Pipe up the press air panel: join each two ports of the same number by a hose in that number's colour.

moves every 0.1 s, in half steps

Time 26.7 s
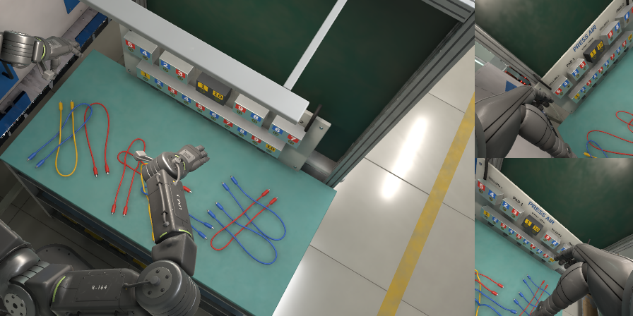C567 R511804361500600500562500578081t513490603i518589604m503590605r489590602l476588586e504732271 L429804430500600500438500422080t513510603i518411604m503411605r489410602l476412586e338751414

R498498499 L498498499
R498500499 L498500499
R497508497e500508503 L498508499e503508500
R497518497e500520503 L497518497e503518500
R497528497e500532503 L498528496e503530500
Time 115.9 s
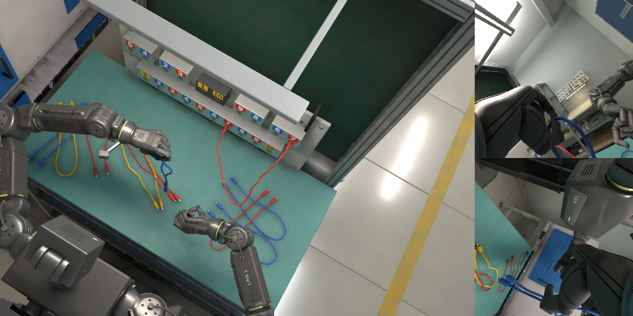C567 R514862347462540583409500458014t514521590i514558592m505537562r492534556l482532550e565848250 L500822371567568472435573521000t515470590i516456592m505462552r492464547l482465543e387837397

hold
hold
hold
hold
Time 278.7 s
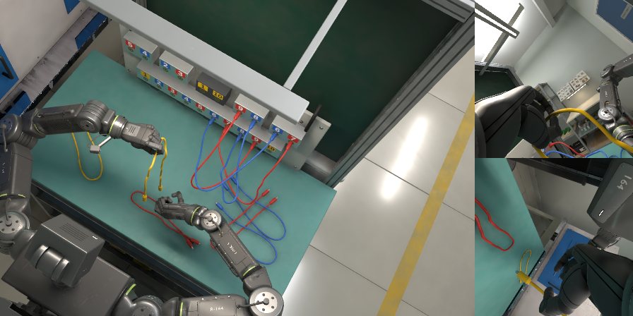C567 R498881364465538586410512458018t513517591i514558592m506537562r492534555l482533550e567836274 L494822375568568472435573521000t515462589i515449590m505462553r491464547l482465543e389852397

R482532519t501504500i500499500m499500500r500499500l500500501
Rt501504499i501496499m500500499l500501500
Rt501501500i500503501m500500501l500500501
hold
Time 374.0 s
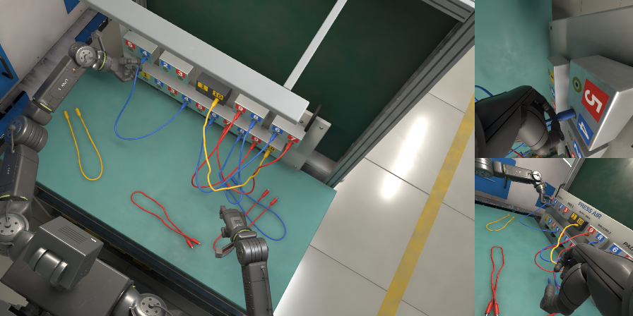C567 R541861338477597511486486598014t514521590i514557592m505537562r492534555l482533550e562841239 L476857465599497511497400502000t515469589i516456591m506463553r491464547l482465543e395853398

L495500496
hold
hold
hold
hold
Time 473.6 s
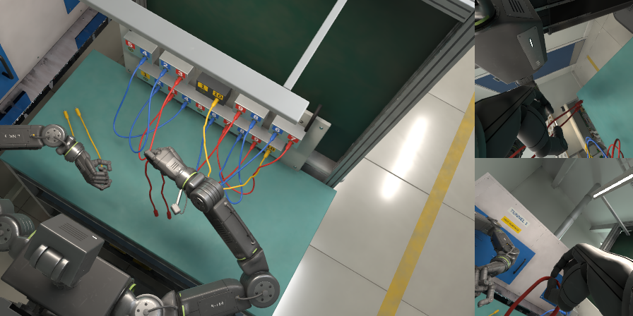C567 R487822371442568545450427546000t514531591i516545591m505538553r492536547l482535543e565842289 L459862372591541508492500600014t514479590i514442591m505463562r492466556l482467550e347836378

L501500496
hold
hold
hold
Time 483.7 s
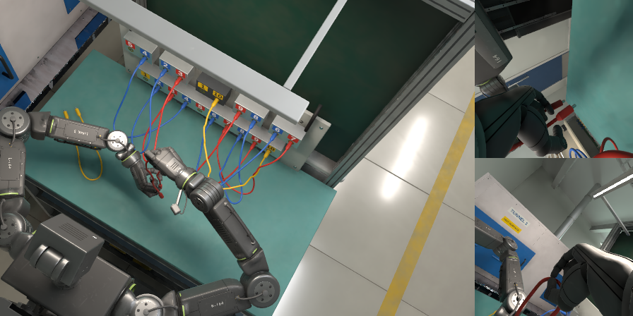C567 R487822371442568545450427546000t514531591i516545591m505538553r492536547l482535543e565842289 L495884374592538493514484598010t514476590i514445592m505463562r492466556l482467550e388842398

Li501505500
Lt500498500i500505500
Li500505500
Lt500498500i500505500
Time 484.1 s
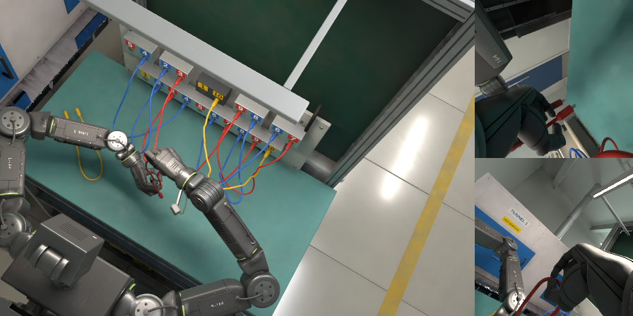C567 R487822371442568545450427546000t514531591i516545591m505538553r492536547l482535543e565842289 L495884374592538493514484598004t514474590i515450592m505463562r492466556l482467550e388842398

Lt500497500i500505500
Li500505500
Lt500497500i501505499
Lt500496500i501505499
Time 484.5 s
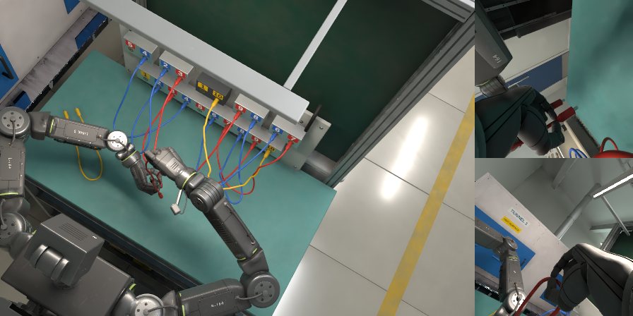C567 R487822371442568545450427546000t514531591i516545591m505538553r492536547l482535543e565842289 L495884374592538493514484598000t514471590i516455592m505463562r492466556l482467550e388842398

Lt500496500i501505498
Lt500495500i500501500
Lt501494497i501507496r500500499l500500499
Lt502488493i503512491m500500497r500500497l500500498
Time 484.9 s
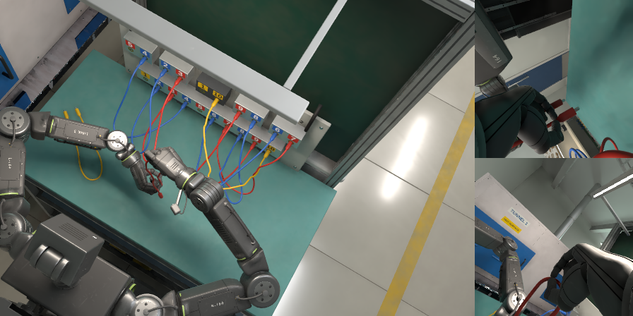C567 R487822371442568545450427546000t514531591i516545591m505538553r492536547l482535543e565842289 L495884374592538493514484598000t514469591i516455593m505463562r492466556l482467550e388842398

Lt503483488i504518486
Ll501500498
Lt503482488m500500497r500500498l501499498
Li504518486r500500498
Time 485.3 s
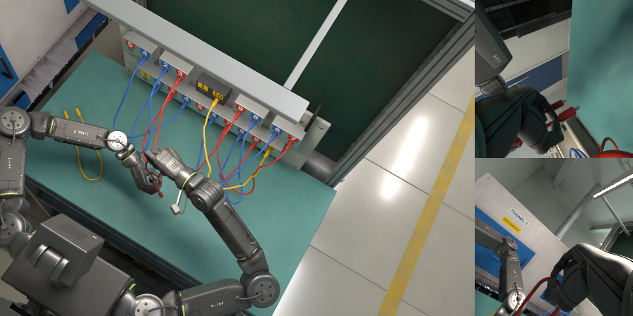C567 R487822371442568545450427546000t514531591i516545591m505538553r492536547l482535543e565842289 L495884374592538493514484598000t514469591i516455593m505463559r492466553l483467547e388842398

Lm500500497r500500498l500500498
Lt503481487i504519485m500500497r500500498l500500498
Lr500500498
Li504519484m500500498r500500498l500500498
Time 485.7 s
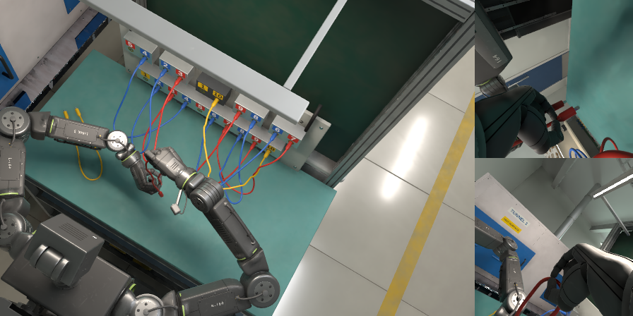C567 R487822371442568545450427546000t514531591i516545591m505538553r492536547l482535543e565842289 L495884374592538493514484598000t514469591i516455593m505463555r492466550l482467545e388842398

Lt503480486m500499498r500499498l500499498
Li505520483
Lr500499499
Lr500499499l500499499
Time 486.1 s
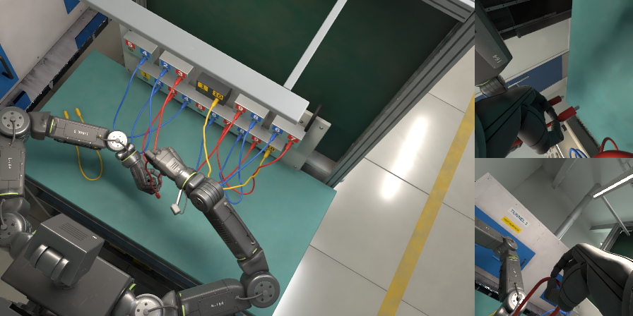C567 R487822371442568545450427546000t514531591i516545591m505538553r492536547l482535543e565842289 L495884374592538493514484598000t514469591i516456593m505462553r492466548l482466543e388842398

Lt503484490i504516488m500500499
Lt502489494i503512492r500499499
hold
Lr499499499
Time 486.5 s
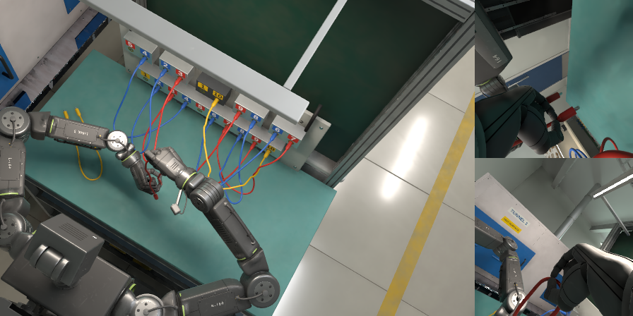C567 R487822371442568545450427546000t514531591i516545591m505538553r492536547l482535543e565842289 L495884374592538493514484598000t514469591i516456593m505462552r492465547l482465543e388842398

hold
hold
R505500504 L502496501506502500500
R512504513 L506492508517506499500
R528510529500502500500 L517486520533514499500e531460503
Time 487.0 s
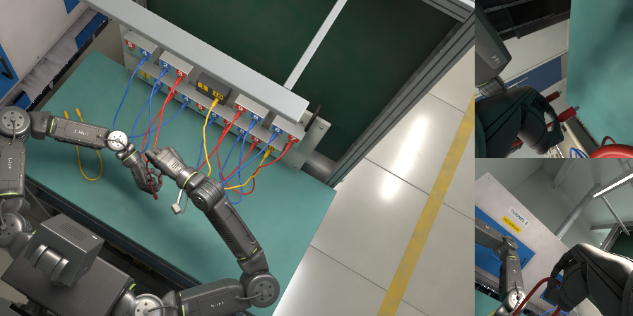C567 R488822372442568545450427546000t514531591i516545591m505538553r492536547l482535543e565842290 L496884374592538493515481597000t514469591i516456593m505462552r491464547l482465542e389841398

R544516545500506500500 L527480533548522499500
R554522554 L536476544562526500500
R559526557501506498500 L541474553571526505500t502486492i503514490
R556528558 L542474562575526511500t503484490i504516488
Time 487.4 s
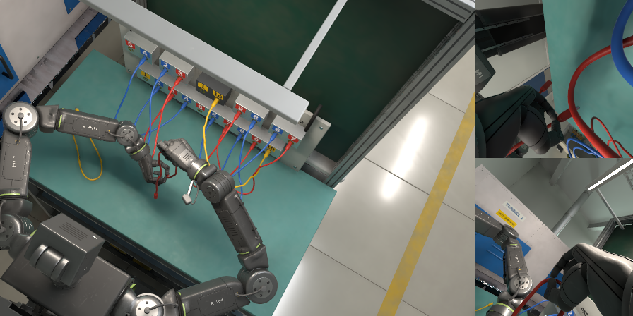C567 R496826381443568546451427547000t514531591i516545591m505538553r492536547l482535543e564847293 L502881381592540493528451583000t514469591i516456593m505462552r491464547l482465542e398830398

R555530556501502498500 L543476567577524518500t503482488i504517486
R551534551500498500500 L546482578575524519500t503481487i504519485
R551538548500494500500e483530533 L552488591575522519500t503479485i505521482
R550542543500490500500e481530531 L556500602569522514500t504478484
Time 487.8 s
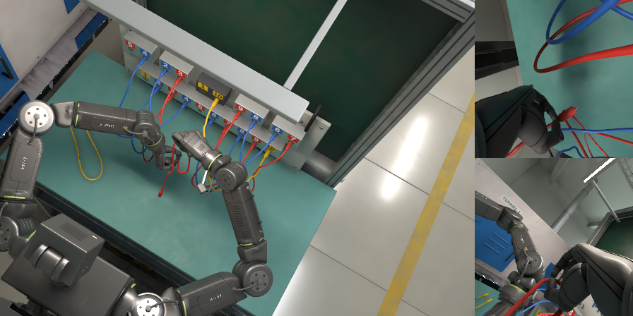C567 R506832390443568546450427547000t514531591i516545591m505538553r492536547l482535543e561853298 L510878394586550499544425549000t514469591i516456593m505462552r491464547l482465542e412818394

R549544538500490500500e481526531 L556512610564520507500
R544548532500490500500e481528529 L552528615560520503500
R541552529e483526523 L542544614563520503500
R533556526e486526517 L532558605565520510500i505521481e563554490
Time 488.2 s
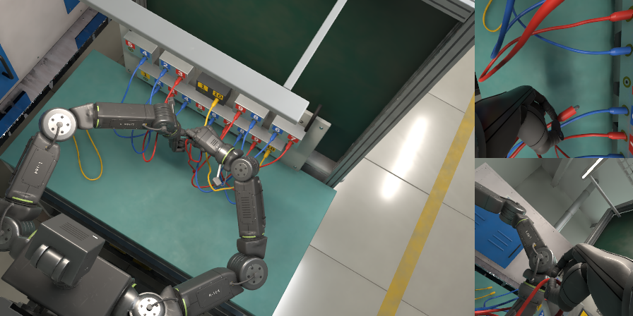C567 R514840397440568542448427544000t514531591i516545591m505538553r492536547l482535543e558857302 L519882414585552507551415512000t515469591i516456593m505462552r491464547l482465542e426820391

R529554522501504498500 L518566594567520517500e557558491
R521548518500506500500 L507566576563516522500e548562493
R518538515501508498500 L499560560554514522500e538558493
R512530510500508500500 L496546541543510518500e528550495
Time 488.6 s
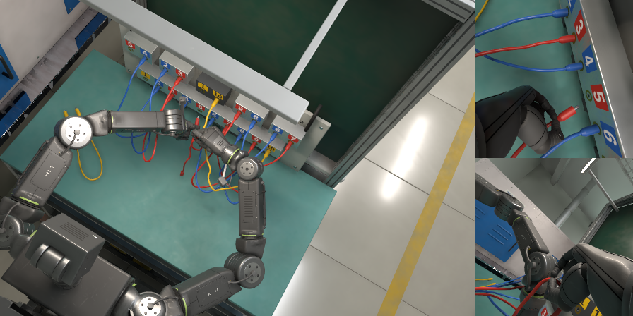C567 R519849400441568544449427545000t514531591i516545591m505538553r492536547l482535543e557861303 L522893429580557518560424476000t515469591i516456593m505462552r491464547l482465542e434829390

R506520508 L495534527530508514500e522534492
R502512504 L494520516518504507500
Lt503480487i505520484
R498500499 L496504502t502484490i503516488
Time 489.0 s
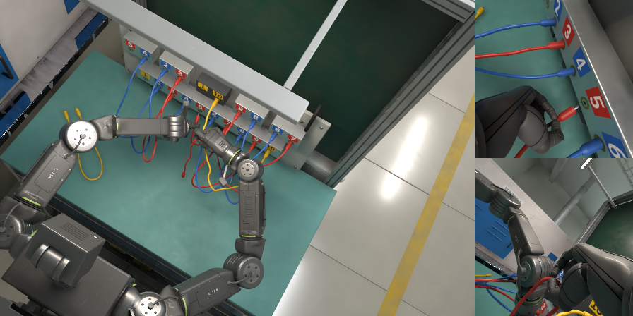C567 R520852402442568545450427546000t514531591i516545591m505538553r492536547l482535543e557862303 L521898433577559523563432464000t515469591i516456593m505462552r491464547l482465542e436833389

Lt501489494i502512492r500499499
Li503512492r500499500
L497498497502500501500
hold
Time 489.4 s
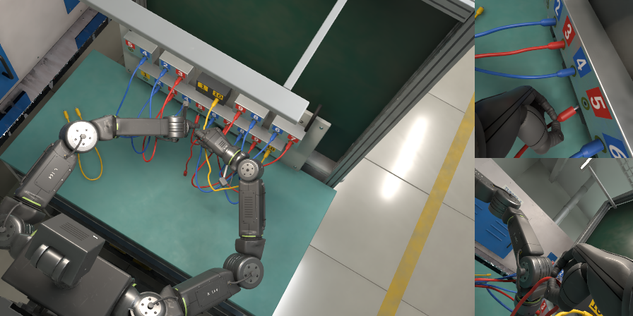C567 R521852402442568545450427546000t514531591i516545591m505538553r492536547l482535543e557862303 L521898434577559523563432464000t514469591i516456593m505462552r491463547l482465542e436833389

hold
R494498500
hold
L498500499
